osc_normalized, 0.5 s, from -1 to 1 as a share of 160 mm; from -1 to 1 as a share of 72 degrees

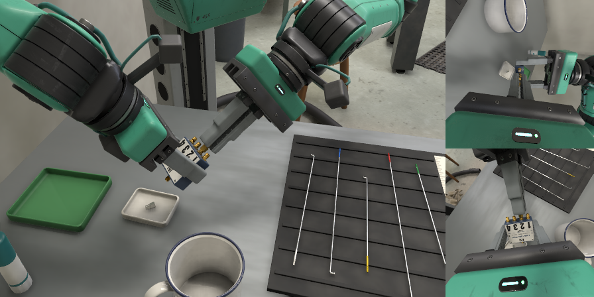R 534 -397 110, 10 56 -82, 98 -17 0, 54. L 548 -360 134, -14 -81 -57, -30 -51 80, 5. Camera 881 -590 447, -62 46 -63, 61 80 -2

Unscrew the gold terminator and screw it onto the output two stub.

[0.000, 0.000, 0.000, 0.000, 0.000, 0.000, 0.20, 0.002, -0.001, -0.001, -0.045, -0.283, -0.193, 0.67]
